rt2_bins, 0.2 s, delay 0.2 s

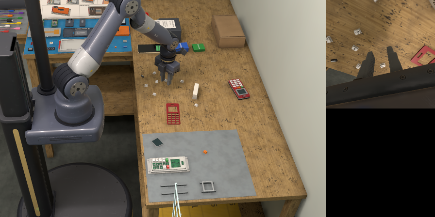R 465 228 54, -1 0 -100, 68 -74 0, 29. Base. Camera 223 -1339 1410, 11 71 -70, 99 -11 4

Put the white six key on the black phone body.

0 129 139 123 128 128 132 188 128 128 128
